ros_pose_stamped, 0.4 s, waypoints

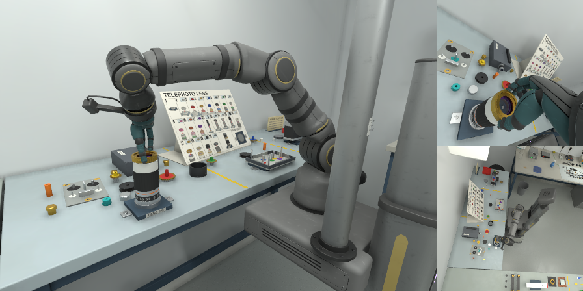R 294 414 139, 1 0 -100, 79 -61 0, 49, tips 5 8 104, 24 69 105, 7 71 105. Base. Camera -224 624 314, 73 -63 -27, -65 -76 2
pose: {position: {x: 0.2937, y: 0.4137, z: 0.1395}, orientation: {x: -0.898, y: -0.440, z: -0.004, w: 0.001}}
gripper: {position: 0.0493}
thumb: {thumb_x: 0.0046, thumb_y: 0.0084, thumb_z: 0.1039}
index: {index_x: 0.0239, index_y: 0.0691, index_z: 0.1053}
middle: {middle_x: 0.0071, middle_y: 0.0715, middle_z: 0.1053}
base: {forward: 0.0000, left: 0.0000, turn_left: 0.000}

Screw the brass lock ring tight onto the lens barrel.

pose: {position: {x: 0.2921, y: 0.4121, z: 0.1402}, orientation: {x: -0.902, y: -0.432, z: -0.001, w: -0.001}}
gripper: {position: 0.0354}
thumb: {thumb_x: 0.0108, thumb_y: 0.0181, thumb_z: 0.1031}
index: {index_x: 0.0217, index_y: 0.0636, index_z: 0.1048}
middle: {middle_x: 0.0062, middle_y: 0.0657, middle_z: 0.1043}
